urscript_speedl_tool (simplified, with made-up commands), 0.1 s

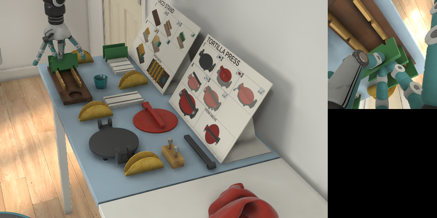R -398 806 1728, -1 100 3, -38 -3 92, 2, tips 0 -8 146, 100 -33 140, 5 7 148, -6 8 148, -91 -30 144. Base. Camera 921, 1 51 86, 100 -3 0

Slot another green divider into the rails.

speedl(in_tool([-0.008, -0.001, 0.028, 0.00, 0.09, 0.00]), a=5)
rq_move(247)
set_thumb([0.000, 0.000, 0.000])
set_index([0.000, 0.000, 0.000])
set_middle([0.000, 0.000, 0.000])
set_ring([0.000, 0.000, 0.000])
set_little([0.000, 0.000, 0.000])
set_base([0.000, 0.000, 0.00])
